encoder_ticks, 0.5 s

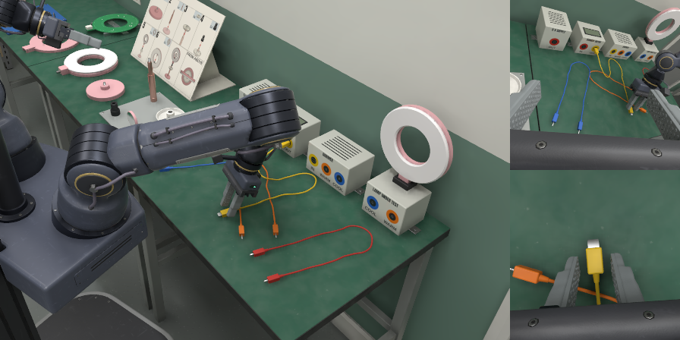R joints 50 55 39 104 -54 61 -126, 358 -282 24, -32 19 -93, 50 87 0, 32. L joints -4 -10 -18 138 68 41 84, 372 142 345, 58 -70 -41, -57 -72 40, 110. Torso joints 533. Base. Camera -419 -875 934, 65 43 -63, 57 -82 2
2618,2675,2488,3236,1430,2738,612,32,2006,1930,1845,3618,2818,2511,3002,110,533,0,0,2048

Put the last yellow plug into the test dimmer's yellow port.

2619,2686,2484,3237,1419,2731,618,0,2006,1931,1845,3618,2819,2512,3000,110,533,0,0,2048
